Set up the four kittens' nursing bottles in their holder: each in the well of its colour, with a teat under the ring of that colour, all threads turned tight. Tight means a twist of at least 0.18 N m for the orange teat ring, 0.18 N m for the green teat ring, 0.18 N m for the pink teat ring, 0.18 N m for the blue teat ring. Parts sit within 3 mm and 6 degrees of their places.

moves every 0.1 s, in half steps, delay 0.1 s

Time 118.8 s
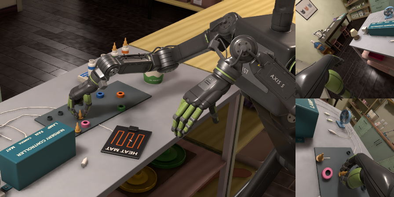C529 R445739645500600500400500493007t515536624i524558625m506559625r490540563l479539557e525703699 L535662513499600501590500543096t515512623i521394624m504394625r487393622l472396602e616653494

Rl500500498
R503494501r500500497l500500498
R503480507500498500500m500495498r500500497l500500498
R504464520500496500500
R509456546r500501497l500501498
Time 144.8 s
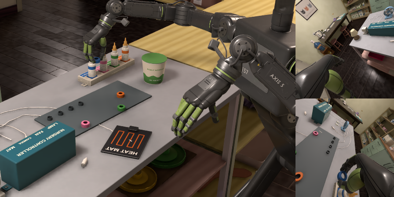C529 R452707714500600500426500433023t515521624i524559626m507560626r490540558l479541553e541671738 L535662514499600500590500543096t515512623i521394624m504394625r487393622l472396602e616654494

R487460554503472501500
R488468551503470501500r499501499l500501498
R489492544500468500500
R492512532500468500500
R496518515503474501500t500519496r500502499
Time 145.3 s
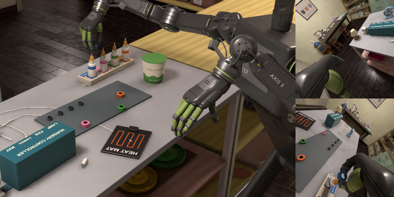C529 R448704727501600499449499414023t515521624i524559626m507560626r490541556l478542551e525669725 L535662514499600500590500543096t515512623i521394624m504394625r487393622l472396602e616654494

R502516504503484501500
R504508500
R504500500501498502500
hold
hold
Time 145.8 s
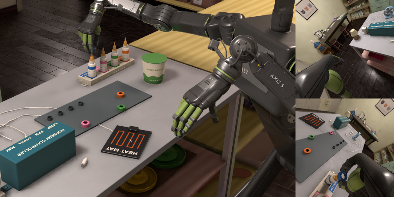C529 R448706727500600500455500410023t515521624i524559625m507560626r490543556l478542550e522668722 L535662514499600500590500543096t515512623i521394624m504394625r487393622l472396602e616654494

R500504496
R499512492
R499526494
R501536497
R504534498
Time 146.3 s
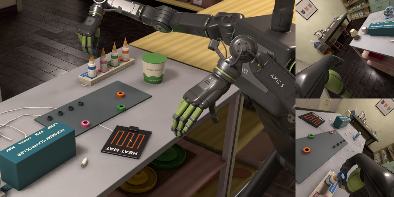C529 R447712726500600500455500411023t515521624i524559625m507560626r490543556l478542550e522670721 L535662514499600500590500543096t515512623i521394624m504394625r487393622l472396602e616654494

R504526498
R504518498
R504514498
R502512499
R502510499
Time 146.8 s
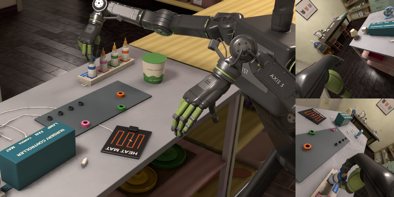C529 R447718726500600500455500411023t515521624i524559625m507560626r490543556l478542550e522672720 L535662514499600500590500543096t515512623i521394624m504394625r487393622l472396602e616654494

hold
R504500498
Rt502519496i499492497
hold
R503500501500502500500
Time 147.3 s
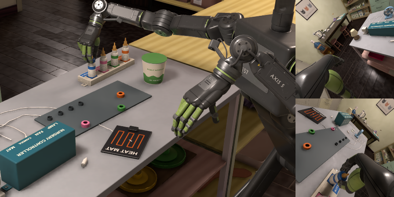C529 R447719726500600500455499411023t515521624i524559625m507560626r490543556l478542550e522672720 L535662514499600500590500543096t515512623i521394624m504394625r487393622l472396602e616654494

R503500501502516499500
R503500501502536499500
R502498504500552500500e568514564
R502498504500564500500e574478572
R503500501497568499500e568452564
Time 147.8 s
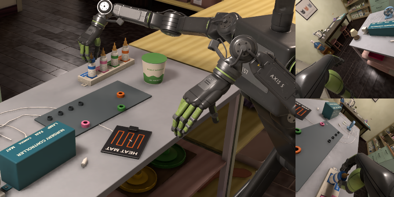C529 R446719727500600501422501437023t515521625i524559625m507560626r490543556l478542550e535674733 L535662514499600500590500543096t515512623i521394624m504394625r487393622l472396602e616654494

R502500499497572499500
R502500499498574501500
R501500497498572501500
R504500498500572500500
R504500500500572500500
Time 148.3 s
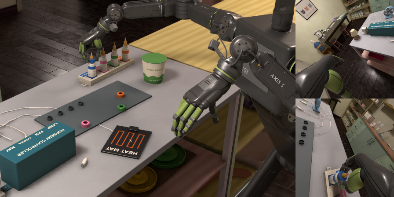C529 R446719727500600501400500492023t515521625i524559625m507560626r490543556l478542550e544660741 L535662513499600500590500543096t515512623i521394624m504394625r487393622l472396602e616654494

R504502500497576499500
R503500503497584499500
R504500505500592500500
R504502505500596500500
R505502502499600498500t503520495
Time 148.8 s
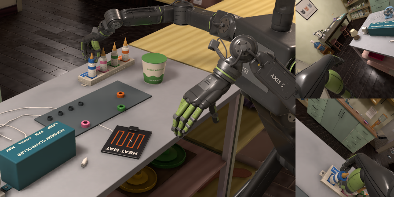C529 R446719729499600500431500572023t515521625i524558625m507560626r490543556l478542550e539672736 L535662514499600500590500543096t515512623i521394624m504394625r487393622l472396602e616654494

R505502502499602498500e432554430
R506502499499600498500
R506500499499600498500
R508502499498596496500
R508502499498588496500
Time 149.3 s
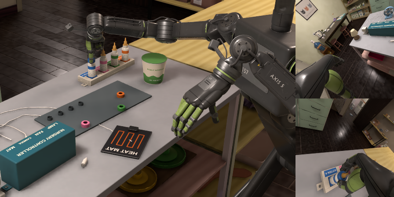C529 R447719729499600500515500599023t516521624i524559625m507560626r490543556l478542550e521681715 L535662513499600500590500543096t515512623i521394624m504394625r487393622l472396602e616654494

R507502497499580498500
R507502495499550498500
R507502495499518498500
hold
hold
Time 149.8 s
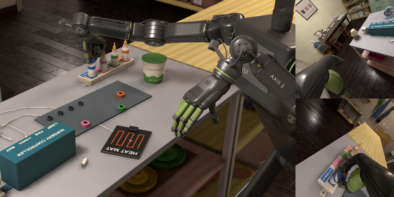C529 R447719729499600501544499590023t516521624i524559625m507560626r490543556l478542550e513677703 L535662513499600500590500543096t515512623i521394624m504394625r487393622l472396602e616654494

R504500498497496499500t501516497i498493498m499493497
R503500497497492499500t500506499i499498499m500497499
R502500495499490498500t500499500i500501500m500501500
R502500495499484498500t500497500i500503500m500503500
R501500497498454501500t500496500i500505500m500505500
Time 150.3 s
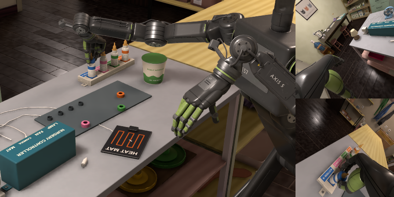C529 R447719728500600501536499593027t516519625i524561625m507562626r490543556l478542550e515679706 L535662513499600500590500543096t515512623i521394624m504394625r487393622l472396602e616654494

R501500497498424501500t499493500i501515500m500515500r500499502l500499501e554520579
R504496498500408500500t499496500i500513500m500512500r500498506l501498505
R503496497500402500500t500502500i499508500m500507500r500498504l500498504
R500496496500400500500t500506500r500497504l501499506
R500496496500400500500r500498504
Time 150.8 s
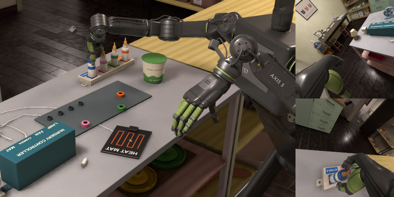C529 R447720728501600501447500585040t515518625i524574625m507574626r490540561l478540556e532679728 L535662514499600500590500543096t515512623i521394624m504394625r487393622l472396602e616653494

R501494497498400501500l501499504
R501494497498400501500l500500502
R501494497499408503500r500501502
R502494499499416503500l500500501
R501494502498422501500
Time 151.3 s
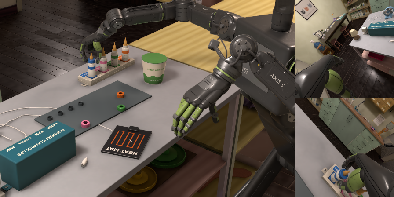C529 R448720727501600501402501522039t515520625i523574625m507574626r490540565l478539559e544660741 L535662514499600500590500543096t515512623i521394624m504394625r487393622l472396602e616654494

R499492503499428503500
R499494503497432503500r500500501
R501494502499430503500
R503496501501426502500e474562481
R503496501501424502500
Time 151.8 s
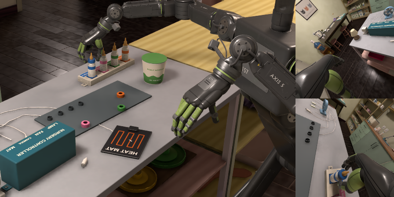C529 R447719728500600500413500450039t515520625i523574625m507574626r490540566l478539560e542665739 L535662514499600500590500543096t515512623i521394624m504394625r487393622l472396602e616654494

R503496497501430502500
R505498496502442499500e440546443
R504500500502448499500
R504500500502450499500e431496432
R505496498503464501500
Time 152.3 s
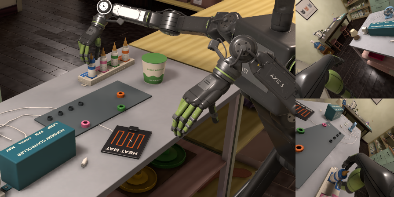C529 R447720727500600499449499414039t515520625i523574625m507574626r490540566l478539560e526674724 L534662513499600500590500543096t515512623i521394624m504394625r487393622l472396602e616654494

R507496495502484499500
hold
R504498500500500500500
hold
Rt500502500i500499500m500498500
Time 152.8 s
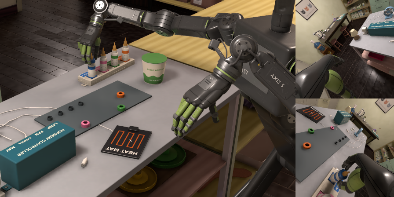C529 R447719727500600500453500412039t515520625i523574625m507574626r490540566l478539560e523673722 L535662514499600500590500543096t515512623i521394624m504394625r487393622l472396602e616654494

R502496499500502500500t500505500i500495500m500494500
R504496498500504500500t500505500
R504496498501506502500t500505500i500495500m500494500
Rt500505500i500495500m500494500
R504496500500500500500t500505500i500495500m500494499
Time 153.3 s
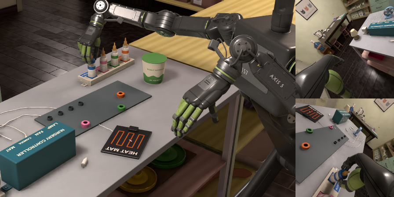C529 R447719727500600500450500413027t516525625i524567626m507566626r490540566l478539560e525674723 L535662514499600500590500543096t515512623i521394624m504394625r487393622l472396602e616654494

Rt499500500i500495500m500499499
Rt500507498i500498499m499496498r500500499
Rt501514496i499496498m499494497r500500497l501500498
R503498501500516500500t502521494i499494498m499491497
R501496502500538500500t501519495i499492498r500500497l501500497e550512544
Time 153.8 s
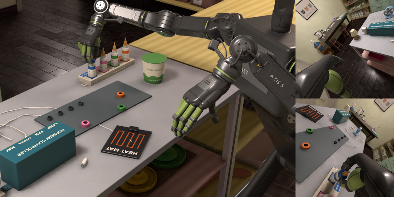C529 R447720727500600500447500415024t515527624i524566625m506566625r490540564l479539558e526675724 L534662513500600500590500543096t515512623i521394624m504394625r487393622l472396602e616654494

R503496501500550500500t501517495r500500497l501500497e568494560
R504496498500556500500m500490496r500500497e564466561
R504498498500566500500r500500497l500500498
R503496497498576501500r500500497l500500498
R502496495498576501500
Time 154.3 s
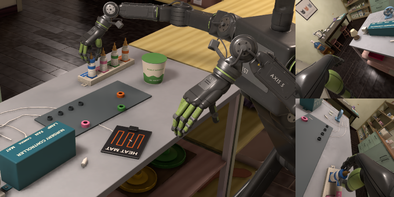C529 R447720728501600500406501465023t515527624i524566625m506566625r490539559l479539554e543665739 L535662514499600500590500543096t515512623i521394624m504394625r487393622l472396602e616654494

R501496497498572501500r500501498l500501498
R502498499498570501500
R503498501500572500500
R503498501500578500500m500491497r499501499l500501498
R503498501498586501500
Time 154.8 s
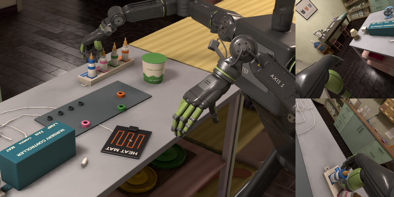C529 R447720728501600500405501532024t515527624i524566625m506565625r490541557l478541552e544660741 L535662514499600500590500543096t515512623i521394624m504394625r487393622l472396602e616654494

R503498501498594501500e466572471
R503498501500600500500r500501499l500501499
R503498501500604500500
R504500500499604498500e426558421
R504500498499604498500r500502499
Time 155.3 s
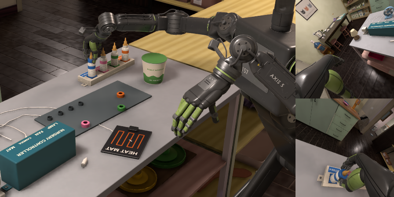C529 R447720728499600499461500592024t515527624i524566625m506566626r490542556l478542551e531679728 L535662514499600500590500543096t515512623i521394624m504394625r487393622l472396602e616654494

R504498498501604497500
R505500498501594497500
R505500498499582498500
R505498498499566498500
R505498498499536498500
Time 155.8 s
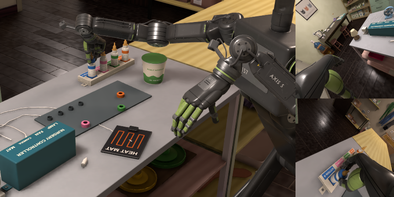C529 R447720728500600500540500592024t515527624i524566625m506566626r490543556l478542550e514678704 L535662513499600500590500543096t515512623i521394624m504394625r487393622l472396602e616654494

hold
hold
hold
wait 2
R504500498
hold
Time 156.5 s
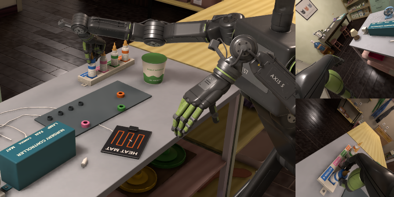C529 R447720728500600500544500590023t515527624i524566625m506566626r490543556l478542550e513677703 L535662513499600500590500543096t515512623i521394624m504394625r487393622l472396602e616654494

Rt502517496i498491498
hold
hold
hold
R504498498500496500500t501511497i499495498m500495498
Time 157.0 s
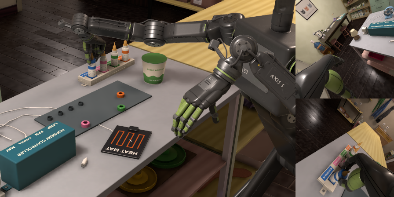C529 R447720728500600500544500590024t515527625i523566625m506565625r490543556l478542550e513677703 L535662513499600500590500543096t515512623i521394624m504394625r487393622l472396602e616654494

R504496498500492500500t500502500i500499500m500499500
R503496501500490500500t500498500i500502500m500502500
R503498501500484500500t500496500i500504500m500504500
R502498499501456502500t500494500i500507500m500508500r500499501l500499501
R502496499501424502500t499494500m500508500r500499502l501497503e555518581
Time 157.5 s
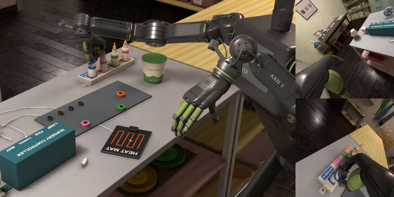C529 R447720728500600500526500597032t516522625i523570625m506569626r490543556l478542551e517680709 L534662513500600501590500543096t515512623i521394624m504394625r487393622l472396602e616654494

R503496501500408500500t499497500m500505500r500498506l500499504
R503496501500402500500m500501500r500499504l500499503
R502496499500400500500t500501500r500498506l501499506
R501496497498400501500r500499505
R500496496499400503500
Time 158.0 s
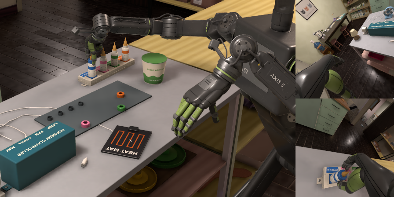C529 R447720728501600501448500585039t515519625i524574626m506574626r490540563l479539557e535676732 L535662514499600500590500543096t515512623i521394624m504394625r487393622l472396602e616653494

R501494497499400503500
R501494497498406501500r500500501
R502494499498418501500l500500501
R500494500499424503500
R499494503499428503500
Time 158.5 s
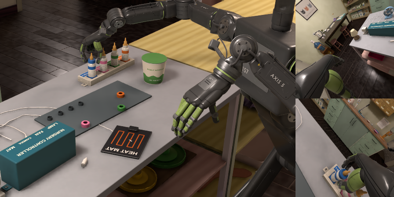C529 R448720727502600500401502515039t515520625i524574626m506574626r490540566l479539559e545658741 L535662514499600500590500543096t515512623i521394624m504394625r487393622l472396602e616654494

R499494503499432503500
R501494502499432503500
R503496501501428502500e477552484
R504498500501424502500
R503496497501430502500
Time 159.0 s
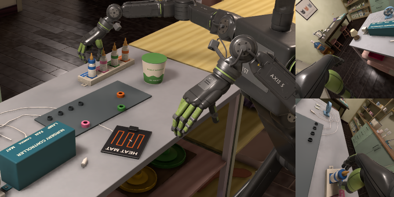C529 R447720728500600500413500451039t515520625i524574626m506574626r490540566l479539560e540668738 L535662514499600500590500543096t515512623i521394624m504394625r487393622l472396602e616654494

R504498498501440502500e439552446
R504498500503446501500
R506500499502448499500e427502429
R505496498502462499500
R506498493
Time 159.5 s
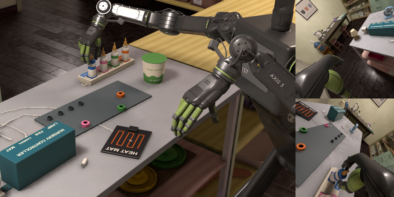C529 R447720727500600499452499412039t515520625i524574626m506574626r490540566l479539560e524673722 L534662513500600500590500543096t515512623i521394624m504394625r487393622l472396602e616654494

hold
R505498502500500500500
hold
hold
R501496497500504500500t500503500i500497500m500497500
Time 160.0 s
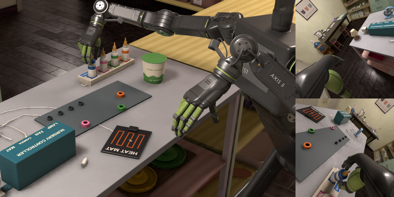C529 R447720727500600499453500412039t515520625i524574626m506574626r490540566l479539560e524673722 L535662514499600500590500543096t515512623i521394624m504394625r487393622l472396602e616654494

R503496497500506500500t500506500i500494500m500494500
Rt500506500
Rt500506500i500494500m500494500
Rt500505500i500494500m500494500
Rt500501499i500499499m500499499
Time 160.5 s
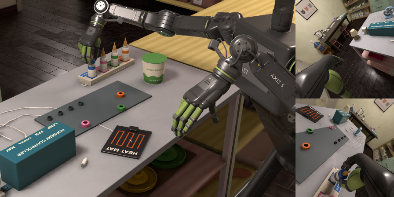C529 R447720727500600499451500413026t515525625i524567626m506567626r490540566l479539560e525674723 L535662514499600500590500543096t515512623i521394624m504394625r487393622l472396602e616654494

Rt501508498i500497499m500497498r500500499l500501499
R503496501500504500500t501516496i499495498m500495497r500500497l501500498
R501496502503524501500t502519495i499492498m500492497l501500497
R503496501503546501500t501518495i499491498r500500497l501500497e562506562
R504494498500556500500m499491497r500500497e571480567
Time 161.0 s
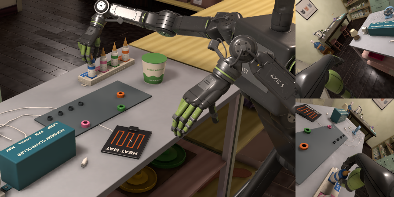C529 R447720728500600501436501423024t515527624i524567625m507567625r490540563l479539557e532675730 L534662514500600501590500543096t515512623i521394624m504394625r487393622l472396602e616654494

R504494498498566501500r500500497l500500497e562448562
R504496498498574501500t502517495r500500497
R503498497498578501500
R501498497498574501500r500501497l500501498
R502498499498570501500
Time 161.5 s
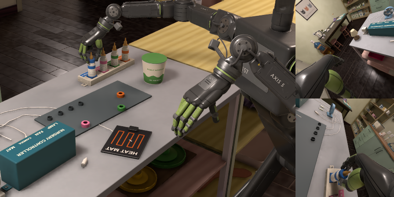C529 R447720727501600501404501472024t515528624i524566625m506567625r490540559l479539554e545659741 L535662514499600500590500543096t515512623i521394624m504394625r487393622l472396602e616654494

R504498498498570501500
R504498498498572501500r499501498l500501499
R503496501500576500500
R501496502500584500500
R501498502500594500500t503517495i498491497r500502499l500501499
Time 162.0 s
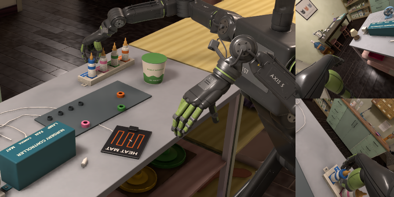C529 R447720727500600500408500538024t515528624i524566625m506567625r490542556l478541552e543665739 L535662514499600500590500543096t515512623i521394624m504394625r487393622l472396602e616654494

R503498501500600500500e446582447
R504498500499600498500
R504498498499598498500
R504498498499598498500
R505498498499600498500
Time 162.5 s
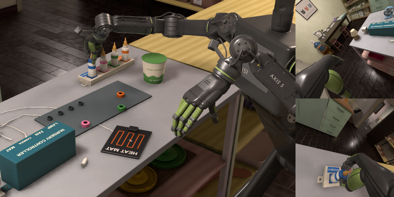C529 R447720728500600500483500599023t512527624i524565625m506567625r490543556l478542551e526681721 L534662514499600500590500543096t515512623i521394624m504394625r487393622l472396602e616654494

R505498498499596498500
R504496498500478500500t509517495i499494498m500490496
Rt512517496i498495499m500489496
R510494502
hold
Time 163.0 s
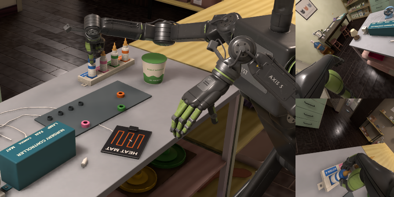C529 R447720728500600499492501600023t515528624i524566625m506567625r490543556l478542551e524682719 L535662514499600500590501543096t515512623i521394624m504394625r487393622l472396602e616654494

hold
R499498498500508500500
R502498499500516500500
R504498500500520500500
R504498500500520500500
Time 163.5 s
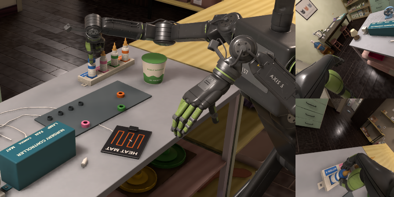C529 R447720728500600499499501600023t514528624i524565625m506567625r490543556l478542551e522682716 L534662513500600501590500543096t515512623i521394624m504394625r487393622l472396602e616654494

R504496500500518500500
R504498498500494500500
hold
hold
R503496501t508518495i499493498m499490497
